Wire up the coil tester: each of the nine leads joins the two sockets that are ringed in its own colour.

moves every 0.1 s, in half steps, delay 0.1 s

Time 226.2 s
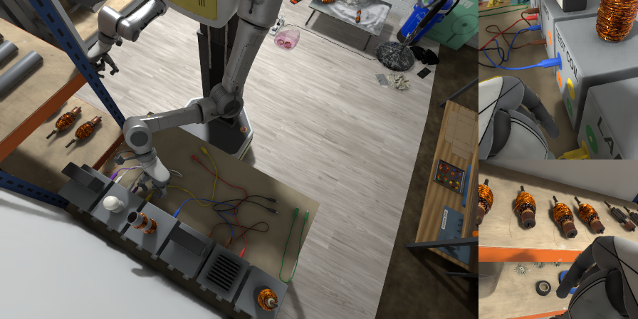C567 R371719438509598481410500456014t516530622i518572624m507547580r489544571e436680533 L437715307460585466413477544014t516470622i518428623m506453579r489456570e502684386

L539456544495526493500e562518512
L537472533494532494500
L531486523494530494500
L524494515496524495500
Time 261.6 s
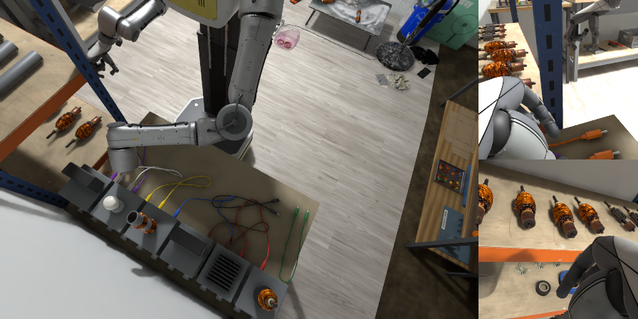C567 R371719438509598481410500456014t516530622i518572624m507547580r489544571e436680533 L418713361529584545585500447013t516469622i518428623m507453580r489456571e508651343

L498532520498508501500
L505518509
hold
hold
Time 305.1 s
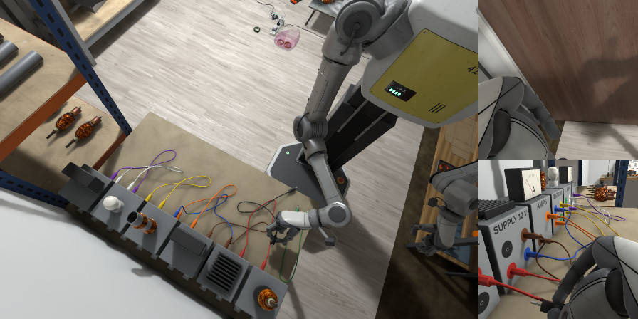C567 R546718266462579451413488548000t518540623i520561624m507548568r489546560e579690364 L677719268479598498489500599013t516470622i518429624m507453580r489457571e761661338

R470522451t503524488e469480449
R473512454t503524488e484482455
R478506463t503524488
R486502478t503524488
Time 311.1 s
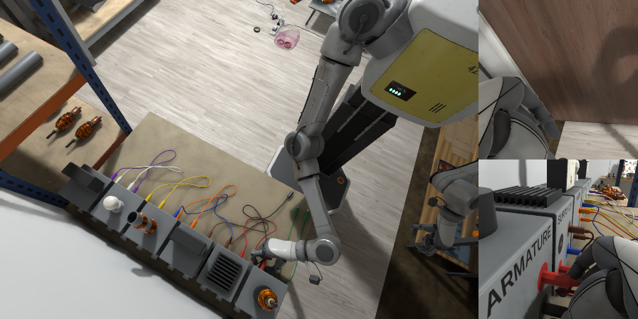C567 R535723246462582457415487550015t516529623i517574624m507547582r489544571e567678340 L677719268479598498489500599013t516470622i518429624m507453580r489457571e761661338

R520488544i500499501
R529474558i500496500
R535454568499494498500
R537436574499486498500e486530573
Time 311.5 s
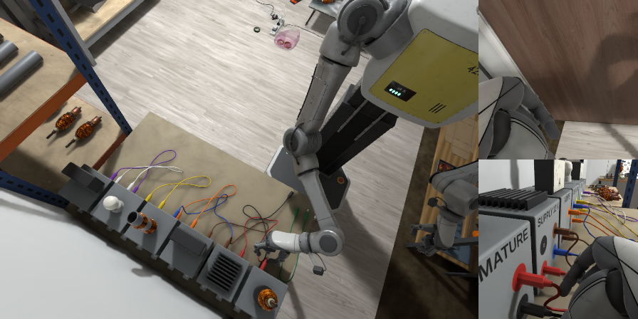C567 R539720254462582457414487550015t516530622i517574624m507547581r489544571e568683348 L677719268479598498489500599013t516470622i518429624m507453580r489457571e761661338

R529436568499472498500e465526580
R518454555499456496500i500499500e447520589
R508472540498446494500e433510592
R503482533500442494500e425500588
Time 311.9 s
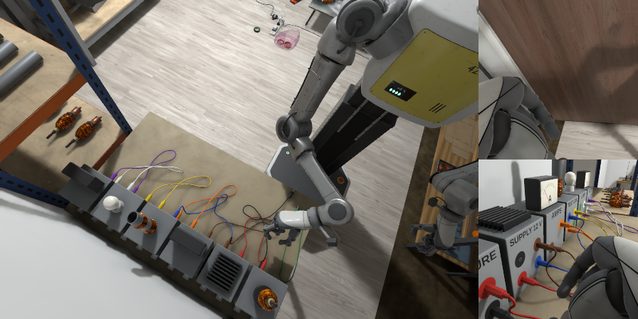C567 R545709266473583451406489533014t516530622i518572624m507547580r489544571e562688365 L677719268479598498489500599013t516470622i518429624m507453580r489457571e761661338

R501488527500440494500e420490586
R500490525500440494500e416482581
R500492525501440496500e412470576
R500492525501440496500e410460570
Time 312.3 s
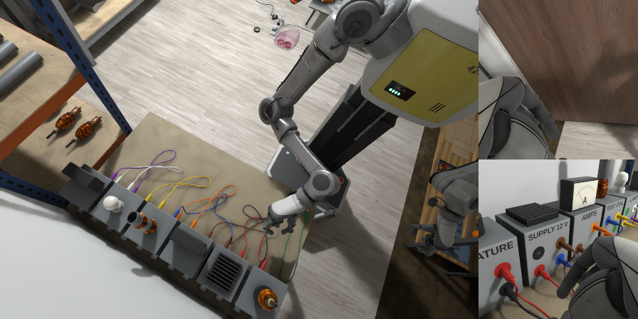C567 R547706272499583445401493492013t516530622i518572624m507547580r489544571e546687382 L677719268479598498489500599013t516470622i518429624m507453580r489457571e761661337

R500494523501440496500e408450564
R500496523501440497500e407442556
R502498523501440497500e409434547
R501498521501440497500e410426538
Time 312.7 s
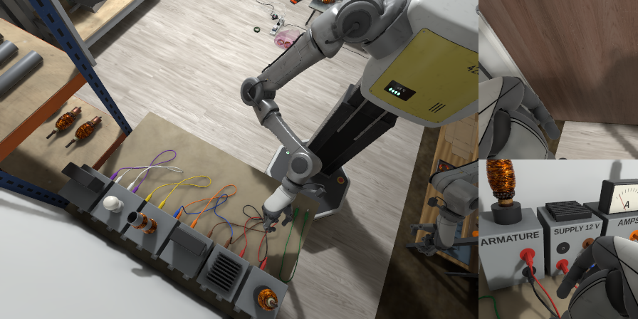C567 R548705276522584450412495453013t516530622i518572624m507547580r489544571e528678395 L677719268479598498489500599013t516470622i518429624m507453580r489457571e761661337

R501496521499440498500e412418527
R501496521499440498500
R503498520502440499500
R502498518502440499500
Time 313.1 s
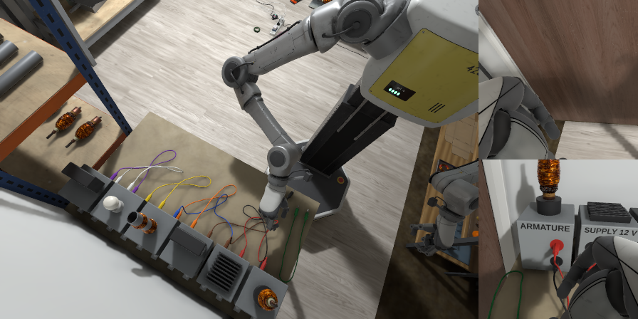C567 R550705281541584464439496421013t516530622i518572624m507547580r489544571e511662401 L676719268479598498489500599013t516470622i518429624m507453580r489457571e761661337

R502498518502440499500
R504498518502440499500
R504498518502440499500
R504500518502440499500
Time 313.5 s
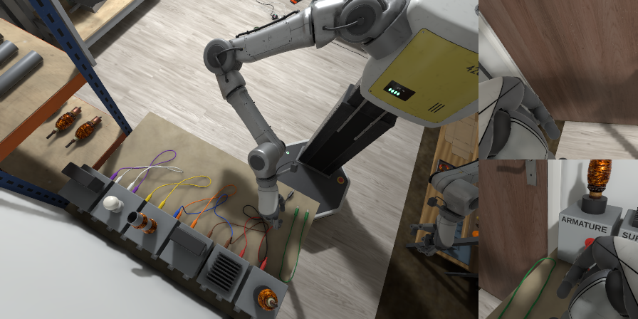C567 R552706286551585485477497403013t516530622i518572624m507547580r489544571e497642396 L676719268479598498489500599013t516470622i518429624m507453580r489457571e761661337

R503504516502444499500
R503506514502448499500
R502508512503450501500e504352333
R502510512501448504500e531368325
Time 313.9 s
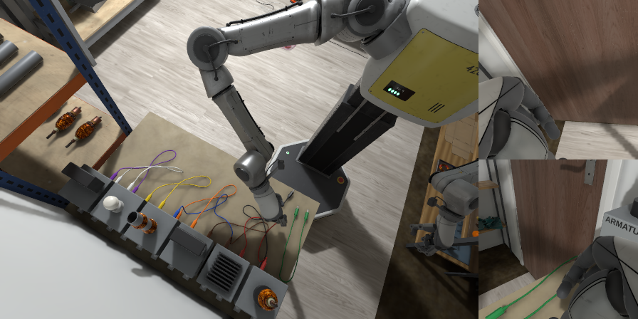C567 R554707290554584507517498401013t516530622i518572624m507547580r489544571e489616375 L676719268480598498489500599013t516470622i518429624m507453580r489457571e761661338

R503512516503444503500e551406333
R503512516503442503500e556444364 Le501502497
R505520520503446503500e550482402
R509526518501452504500e540510428
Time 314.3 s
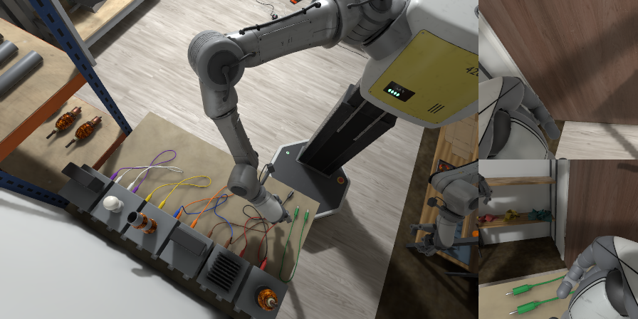C567 R555710294547585526551498414013t516530622i518572624m507547580r489544571e496597345 L676719268479598498489500599013t516470622i518429624m507453580r489457571e761662337

R510534518501464502500e529526456
R512534515503478501500e516536479
R508524512500490500500e505534496
R505518509500496500500e499526504
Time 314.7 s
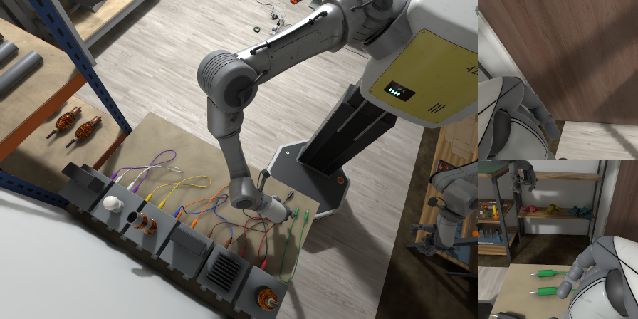C567 R556716298537585538572500430013t516530622i518572624m507547580r489544571e501601336 L676719268479598498489500599013t516470622i518429624m507453580r489457571e761661338

R501506504e501510502
Re502502499
hold
hold
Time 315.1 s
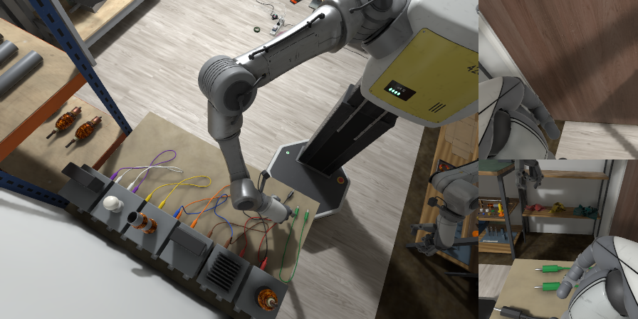C567 R557719299536585539573500432013t516530622i518572624m507547580r489544571e501604337 L676719268479598498489500599013t516470622i518429624m507453580r489457571e761661338

R501498502501500502500
R501496502499502504500e494496508
R501496504497504510500e489496517
R501494504495506517500
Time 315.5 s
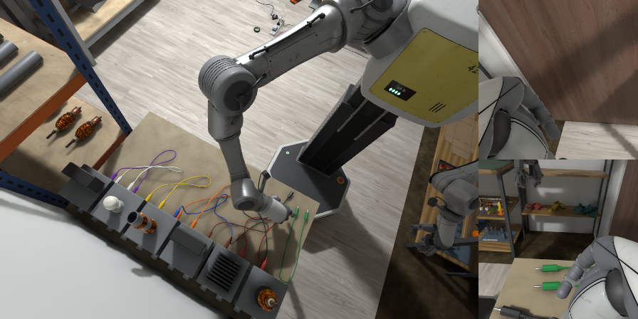C567 R557719299535585539573501431013t516530622i518572624m507547580r489544571e501604337 L676719268479598498489500599013t516470622i518429624m507453580r489457571e761661338

R503492503493508522500
R505494502493510524500
R505494502494510525500
R505494502494510525500
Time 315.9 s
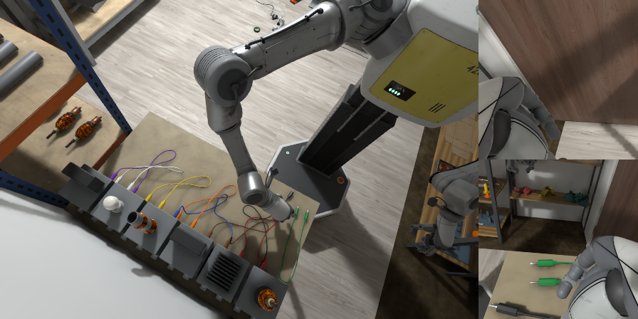C567 R557718299525591534568508427013t516530622i518572624m507547580r489544571e498601341 L676719268479598498489500599013t516470622i518429624m507453580r489457571e761661338

R503492503494510525500
R503494503494510525500
R505494502497508527500
R505494502497508527500
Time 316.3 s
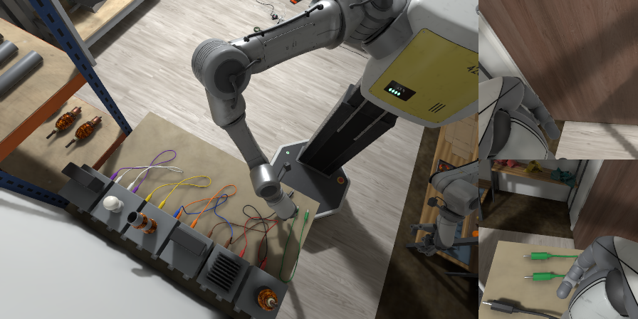C567 R557717299511595529560517422013t516530622i518572624m507547580r489544571e497598342 L676719268479598498489500599013t516470622i518429624m507453580r489457571e761661338

R505494502497506529500
R505496502499506526500
R504496501500506523500
R503496501500504519500e513496476
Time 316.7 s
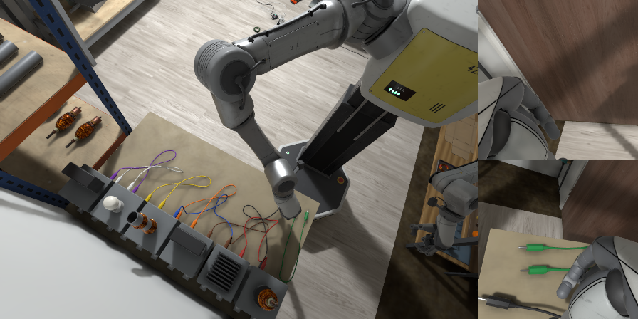C567 R557716299494596527552527419013t516530622i518572624m507547580r489544571e500595338 L676719268479598498489500599013t516470622i518429624m507453580r489457571e761661338

R503496501499502515500
hold
hold
hold
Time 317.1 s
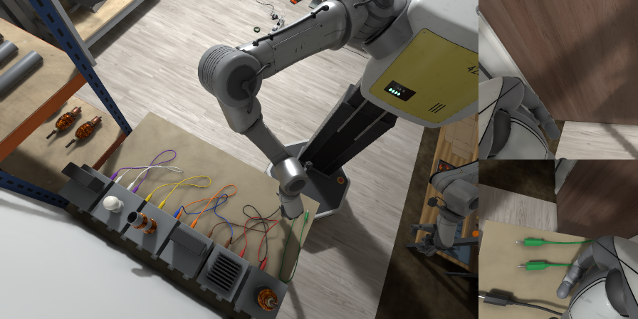C567 R557716299484595527547532418013t516530622i518572624m507547580r489544571e502594335 L677719268479598498489500599013t516470622i518429624m507453580r489457571e761661338

R502500506501498496500t501503500i501496500
R505502509501496491500t500503499i500497499e488514519
R507504513501496485500t501513496i502487495m500500497r500500498e480522533
R507506514499494479500t500502500i500498500m499500500r500500501e480526535
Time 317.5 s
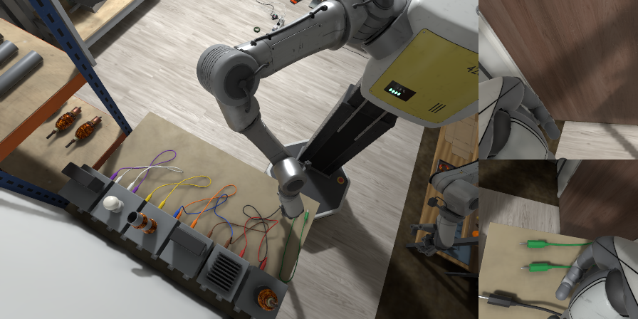C567 R558717300488595528550530419009t517533622i518569623m507547580r489544571e501595336 L677719268479598498489500599013t516470622i518429624m507453580r489457571e761661338

R508506516500492477500t500506499i501494498m500500499r501500500e485522529
R510508516501490474500t499496502i499504503m500500502r500500501
R512508515501490474500m500500501
R512508515504490475500
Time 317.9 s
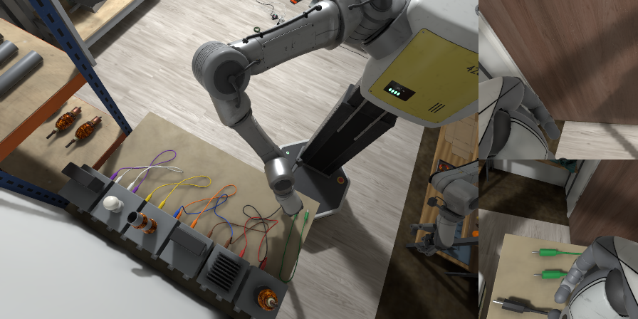C567 R560718302502596528559521422003t518537621i519565623m507547580r489544571e497600342 L676719268479598498489500599013t516470622i518429624m507453580r489457571e761661338

R510508516505490477500
R509506514505490477500
R512508515505490477500
R512508515507490476500
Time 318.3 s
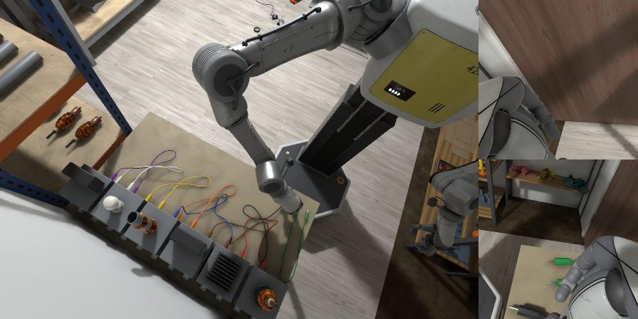C567 R563720305516594531567513427006t517535622i518567624m507547580r489544571e497602343 L676719268479598498489500599013t516470622i518429624m507453580r489457571e761661338

R512508515507488476500
R509508514507488476500e514520480
R511514513507488478500e516528479
R508520512507490483500
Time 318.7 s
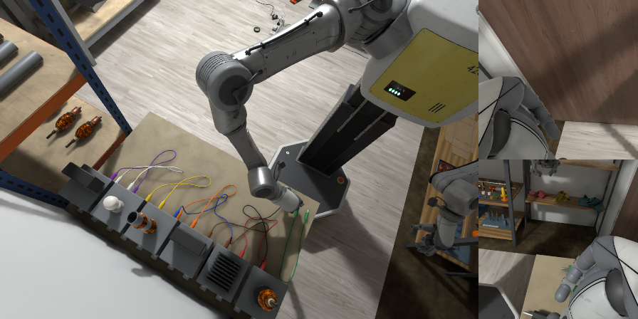C567 R566722308528588537575504434006t517535622i518567624m507547580r489544571e499604340 L676719268479598498489500599013t516470622i518429624m507453580r489457571e761661338

R508526510504494488500
R505528507502496493500
R502530506
R501524502
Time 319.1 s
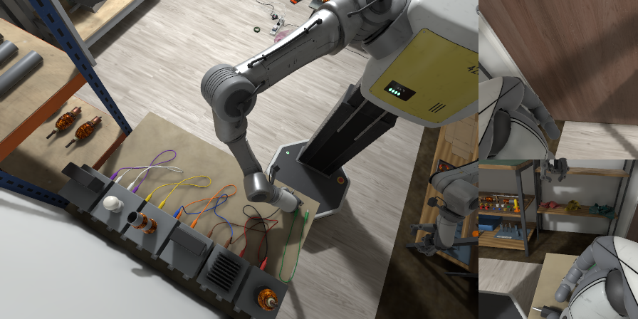C567 R567727310533585541578500437006t517535622i518567624m507547580r489544571e502611337 L676719268479598498489500599013t516470622i518429624m507453580r489457571e761661338

R501514502
R501504502500500500500
hold
hold
Rt500501500i500498500
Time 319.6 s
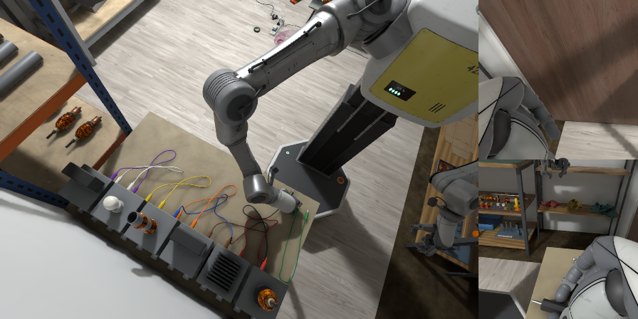C567 R567730310533585541578500437006t517535622i518567624m507547580r489544571e503614337 L676719268479598498489500599013t516470622i518429624m507453580r489457571e761661338

Rt501504500i501495500
hold
Rt501505500i501495500
Rt500503499i500496498
Rt501511496i502488494m500500497r500500498
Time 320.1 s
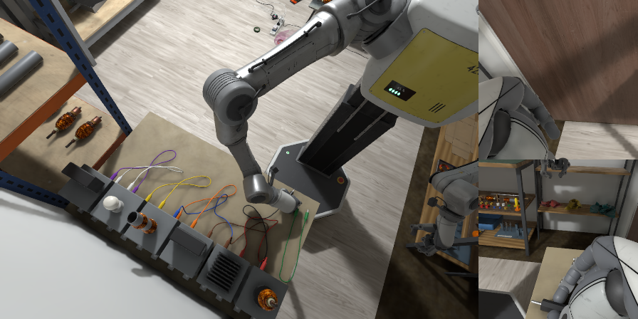C567 R567730310533585541578500437001t518538622i519563625m507547580r489544571e503614337 L676719268479598498489500599013t516470622i518429624m507453580r489457571e761661338

Rt502518492i504481489r500500497
Rt502521490i504480487m500500496r500500497
Rt502521491i504480488m500500497r500500497
Rt502521491m500500497r500500497
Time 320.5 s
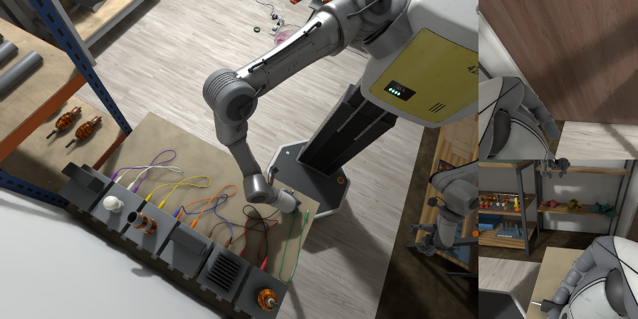C567 R567730310533585541578500437000t518539621i519561623m507547577r489544568e503614337 L676719268479598498489500599013t516470622i518429624m507453580r489457571e761661338

Rt502521491m500500497r500500497
Rt502521491m500500497r500501497
Rt502521491m500500497r500501497
R500496500t502521491m500500497r500501497
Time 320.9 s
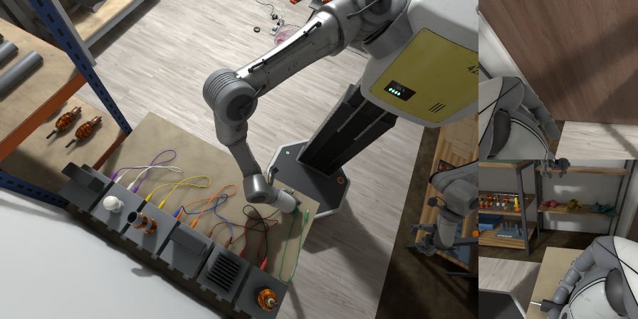C567 R567730310533585541578500437000t518539622i520561623m507547573r489544564e503614337 L676719268479598498489500599013t516470622i518429624m507453580r489457571e761661338

R497484497t502521491m500500497r500501497
R493468492t502521491m500500497e490480508
R487454488500504500500t502521491m500501498r500501498
R484446484500512500500t502521490m500501498r500501499
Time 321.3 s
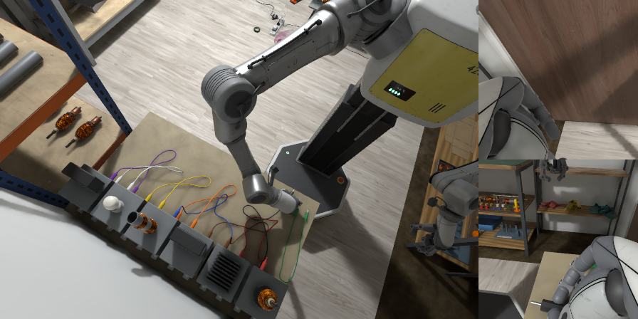C567 R567726308533585541578500437000t518540622i520561623m507547569r489546561e502612337 L676719268479598498489500599013t516470622i518429624m507453580r489457571e761661338

R479448482500526500500t502521490m500501499
R474454482500540500500t502521490
R472458482500552500500t502521491
R472458480499558498500t502521491
